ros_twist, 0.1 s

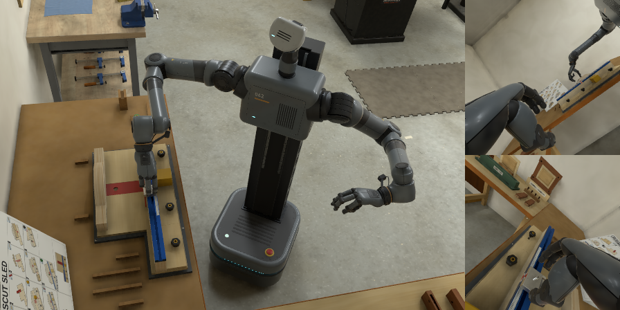R 519 -322 148, 2 -2 -100, 83 56 0, 53, tips 17 12 124, 27 82 125, 6 81 125, -13 40 66. L 368 343 206, 38 -55 -74, -43 61 -67, 49, tips 17 -14 123, 27 -79 124, 6 -79 124, -13 -40 67. Base. Camera 1444 260 1454, -66 -20 -72, -37 92 8

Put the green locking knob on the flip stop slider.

right_twist: {linear: {x: 0.001, y: -0.001, z: 0.020}, angular: {x: 0.00, y: 0.00, z: 0.00}}
right_gripper: {position: 0.049}
right_thumb: {thumb_x: -0.002, thumb_y: 0.031, thumb_z: 0.000}
right_index: {index_x: -0.002, index_y: -0.026, index_z: 0.000}
right_middle: {middle_x: 0.000, middle_y: -0.031, middle_z: 0.000}
right_ring: {ring_x: 0.000, ring_y: 0.000, ring_z: 0.000}
left_twist: {linear: {x: 0.000, y: 0.000, z: 0.000}, angular: {x: 0.00, y: 0.00, z: 0.00}}
left_gripper: {position: 0.049}
left_thumb: {thumb_x: 0.000, thumb_y: 0.000, thumb_z: 0.000}
left_index: {index_x: 0.000, index_y: 0.000, index_z: 0.000}
left_middle: {middle_x: 0.000, middle_y: 0.000, middle_z: 0.000}
left_ring: {ring_x: 0.000, ring_y: 0.000, ring_z: 0.000}
cmd_vel: {linear: {x: 0.000, y: 0.000}, angular: {z: 0.00}}
